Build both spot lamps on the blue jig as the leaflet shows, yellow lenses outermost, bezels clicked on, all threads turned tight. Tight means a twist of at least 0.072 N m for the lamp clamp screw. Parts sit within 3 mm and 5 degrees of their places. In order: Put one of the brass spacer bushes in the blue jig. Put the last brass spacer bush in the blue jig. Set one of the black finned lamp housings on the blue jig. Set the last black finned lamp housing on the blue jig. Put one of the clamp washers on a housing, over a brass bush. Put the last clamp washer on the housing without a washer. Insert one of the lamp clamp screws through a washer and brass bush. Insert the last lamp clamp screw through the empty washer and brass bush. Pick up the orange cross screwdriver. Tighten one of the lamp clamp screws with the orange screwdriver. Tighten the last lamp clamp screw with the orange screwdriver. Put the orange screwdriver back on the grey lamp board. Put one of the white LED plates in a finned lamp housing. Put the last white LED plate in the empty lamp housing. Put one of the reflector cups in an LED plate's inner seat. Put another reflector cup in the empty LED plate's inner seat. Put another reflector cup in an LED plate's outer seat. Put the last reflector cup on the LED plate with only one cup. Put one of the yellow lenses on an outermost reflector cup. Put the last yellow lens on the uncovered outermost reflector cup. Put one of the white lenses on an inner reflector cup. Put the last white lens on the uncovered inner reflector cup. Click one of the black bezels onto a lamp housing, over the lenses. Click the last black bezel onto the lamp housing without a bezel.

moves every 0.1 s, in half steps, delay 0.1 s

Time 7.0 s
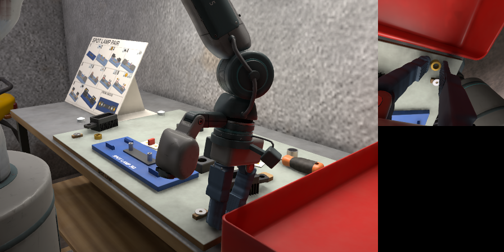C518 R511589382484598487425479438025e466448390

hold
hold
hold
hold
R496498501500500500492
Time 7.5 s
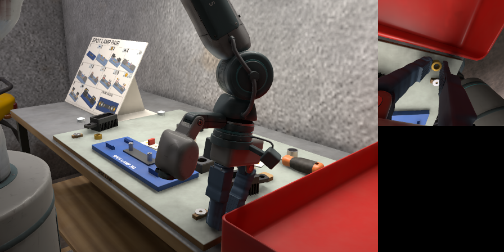C518 R511589382484598487425480438021e466448390

hold
hold
R498490498
R496478501
R490464512
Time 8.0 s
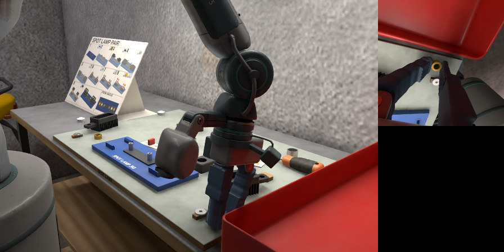C518 R511588382484598487425479438021e465448390

R481454527498500500500
R467452546496500499500
R457454563496500499500
R449460575495500497500
R446468580495500497500
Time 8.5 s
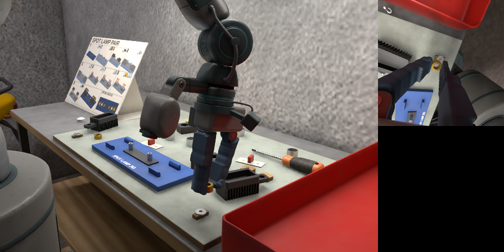C518 R502576396486598483424478439021e452439398

R445476582493500497500
R445482582495500497500
R445486584495500495500
R443488585494500493500
R443494585496500493500
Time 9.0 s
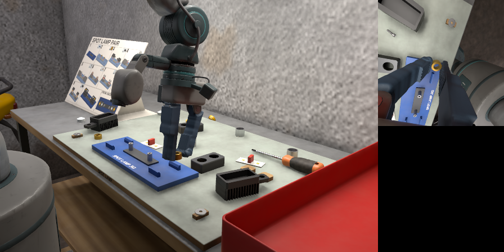C518 R489571416490597476423478440021e442435406

R443500583497500495500
R447506582497500495500
R452512576499500494500
R464520557
R475526536502500500500
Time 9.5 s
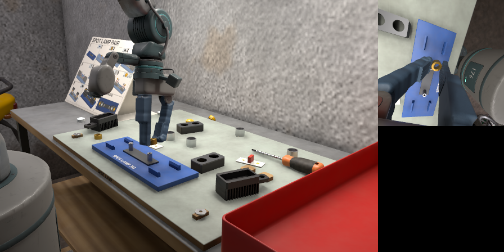C518 R476573437497596472422481440021e434434417

R487522517
R495514505
hold
R500500498
hold
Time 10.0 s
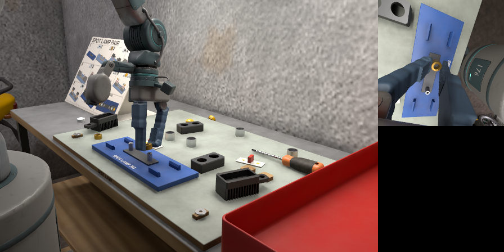C518 R474577441497596473422481440021e436437422

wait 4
R500502498499500496500
R502506498497500495500
R500508500497500495500
R500506500
R500504498
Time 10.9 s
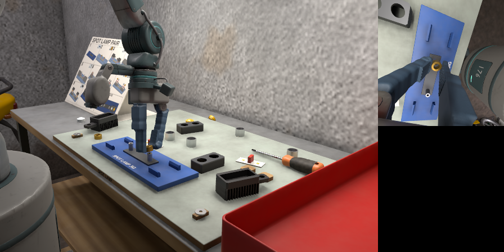C518 R474579441500596471421482441021e436437423

R501502496
R503500493
R503498493
R501498496507500505500
R500498498515500511500
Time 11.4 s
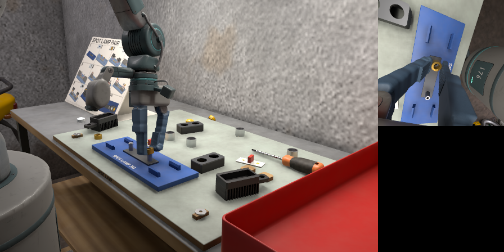C518 R475580440500596471421482441021e437438423

R500498498518500514500
R500498498518500516500
R500500498515502511500
R498500500
R496502501500500500500
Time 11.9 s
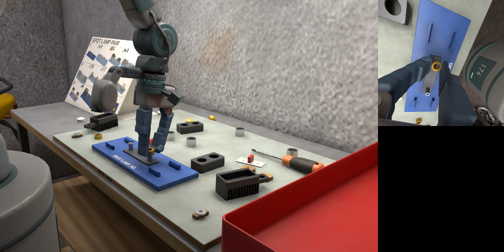C518 R475580440488598487423482438021e440437418

R496506501
R498510500
R498510498
R498508498
R498506498
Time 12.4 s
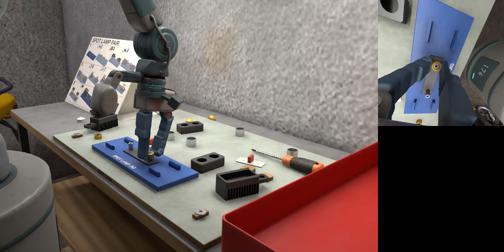C518 R474582440488598486423482438021e441438419

R498506498
R498504498
hold
hold
R498500498500500500510
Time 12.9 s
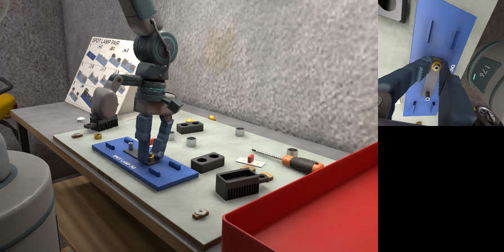C518 R474584440488598486423482438021e442439420

R498500498500500500505
hold
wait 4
R498498498
R498496498
hold
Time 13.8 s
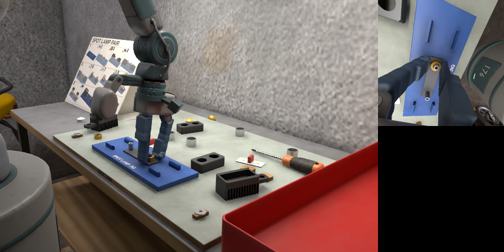C518 R474584440488598486423482438026e442439420

hold
R498488498
R496476501
R485464514
R472460531
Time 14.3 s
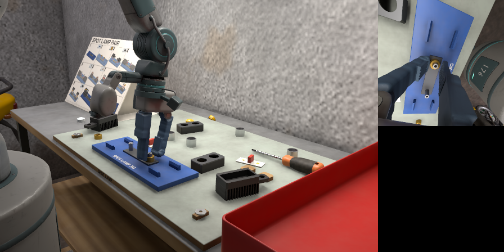C518 R474582440488598486423482438026e440437419

R455464553
R440474571500500502500
R432484581
R428490582503500503500
R428496582
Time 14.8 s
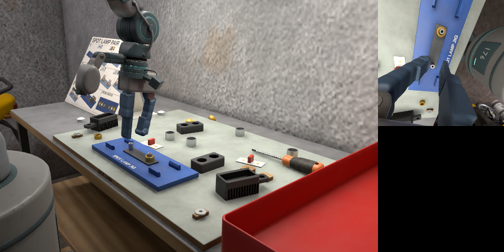C518 R460574458488598485423482438026e428435423

R428500582503502503500
R428506582501500506500
R428510582501500506500
R432516579503500505500
R436522572
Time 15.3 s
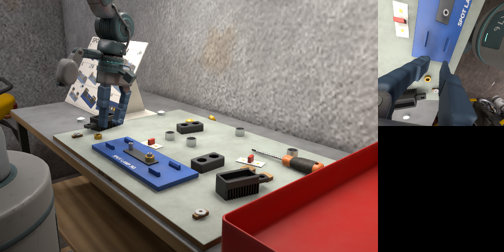C518 R442575478486598486424480438026e424438433

R451528556501500504500
R468530538
R484524518
R493514506
hold
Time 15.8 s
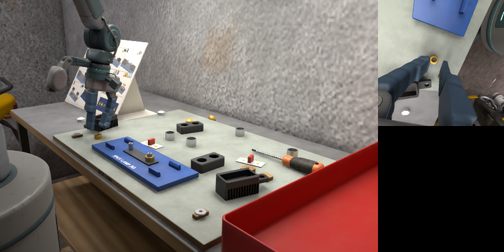C518 R431582492484598485424479438026e421444445

R500500498
hold
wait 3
R501498496
hold
hold
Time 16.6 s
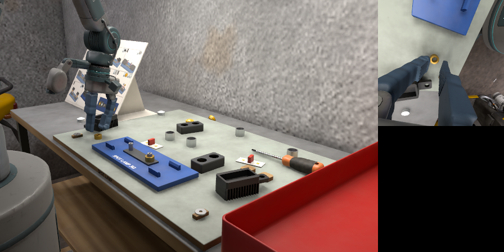C518 R431583492484598486424479438026e421444446

hold
R505506495
R508516492502500502500
R506522492
R503520495
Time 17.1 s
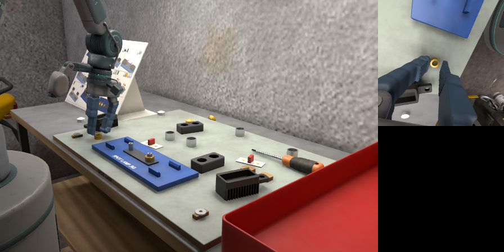C518 R432586491483598487424479438026e423445446

R500516498
R500510498
hold
hold
R499502496500500500490
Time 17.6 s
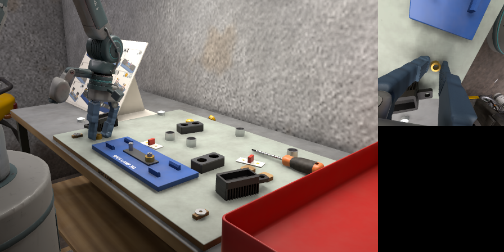C518 R432589491484598487424479438025e424447449

hold
hold
hold
hold
R500500498500500500494
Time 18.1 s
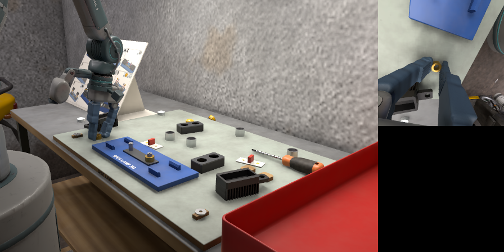C518 R432589491484598487424479438020e424447449

hold
hold
R499488496
R501476494
R511460483
R524450468498500498500
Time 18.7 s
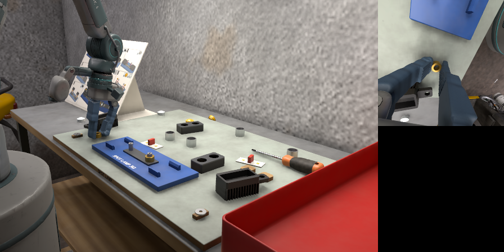C518 R432587491484598487424479438019e423446447

R542448450493500495500
R558454432490500492500
R566466420490500490500
R569474415487498489500
R569484415485498489500
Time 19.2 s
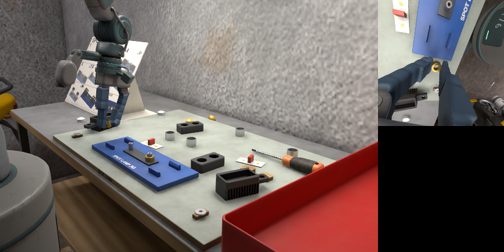C518 R444575476488598482423480439019e424438434

R566494420485500489500
R553508435490502490500
R537516453492500494500
R521516473
R506514490
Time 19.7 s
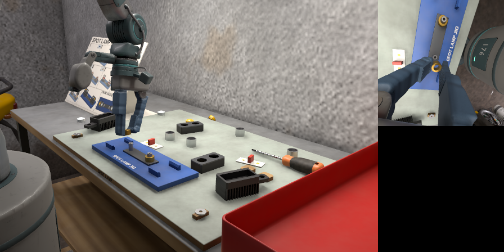C518 R460576457495596472422479441019e430437429

hold
R500500498
R500498498
hold
hold
